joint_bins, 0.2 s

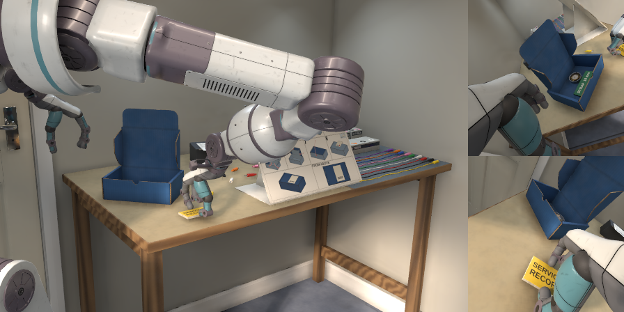R joints 60 74 -82 118 61 -30 2, 496 -275 7, 0 0 -100, 66 76 0, 28, tips 24 26 134, 24 94 138, 8 55 86. L joints 50 58 -49 134 46 -70 34, 522 152 173, 0 0 -100, -86 51 0, 74, tips 21 -11 153, 30 -105 155, 6 -106 155. Torso joints 540. Base. Camera -808 -720 557, 93 24 -26, 25 -97 1

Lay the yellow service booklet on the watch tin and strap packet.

129 129 129 129 129 127 128 28 128 128 128 128 128 128 128 128 127 128 128 128 128 128 128 128 159 128 128 128 128 128 128 128 128 128 128 128 128 128
